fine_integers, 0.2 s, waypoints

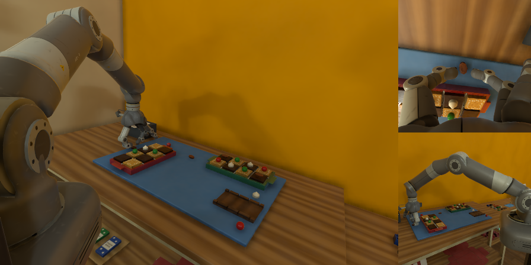R 769 -32 30, 2 -1 -100, 84 -54 2, 26, tips 0 -26 158, 30 125 157, 0 24 160, -30 125 157. Base. Camera -200 -232 437, 94 -10 -32, -8 -99 9
76928,-3155,2954,27393,15022,145,2631,0,-2593,15776,3034,12471,15679,0,2369,16001,-3034,12493,15677,0,0,0

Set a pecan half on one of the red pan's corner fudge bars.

76846,-3192,2039,27380,15051,147,2675,0,-2589,15783,3034,12483,15666,0,2419,15990,-3034,12524,15690,-2,0,0
